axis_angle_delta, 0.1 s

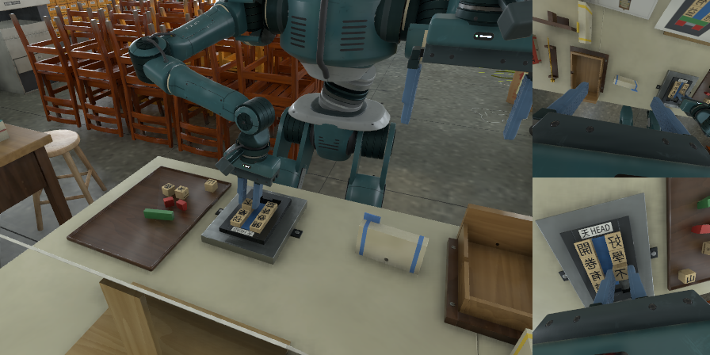R 398 -72 58, 0 -11 -99, 1 -99 11, 23. L 482 282 347, 0 0 -100, 0 -100 0, 110. Base. Camera 967 240 538, -76 -36 -54, -42 91 -2

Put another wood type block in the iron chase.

right position: 0.2 -0.1 -0.5; rotation: 1.00 -0.03 -0.01 2.5; gripper: 1.3
